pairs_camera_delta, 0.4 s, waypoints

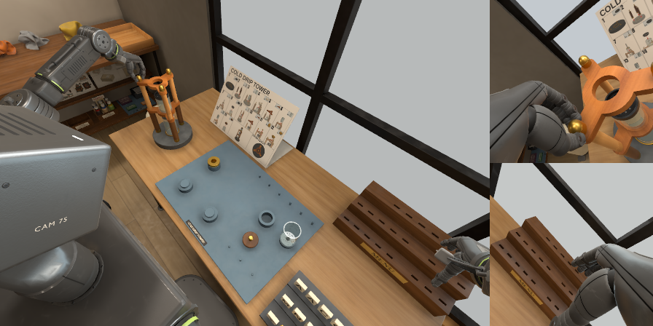R 411 207 470, -3 62 78, 66 -58 49, 81, tips 13 -10 103, 18 89 104, 3 90 105, -11 90 102, -24 88 86. L -417 -336 889, -4 62 78, -44 70 -57, 12, tips 12 -26 104, 20 -51 105, 6 -50 105, -9 -36 47, -18 -35 43. Base. Camera 820, 3 -62 -78

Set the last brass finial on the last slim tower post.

R: position x=+1 y=+1 z=+0 rotation rx=+0.1 ry=+0.0 rz=+0.0 | L: position x=+0 y=+0 z=+0 rotation rx=-0.4 ry=+0.5 rz=+0.5 grip=-1 thumb thumb_x=+0 thumb_y=+1 thumb_z=+0 index index_x=+0 index_y=-1 index_z=+0 middle middle_x=+0 middle_y=-1 middle_z=+0 ring ring_x=+1 ring_y=+1 ring_z=+1 little little_x=+1 little_y=+1 little_z=+0 | base forward=+0 left=-1 turn_left=+0.0
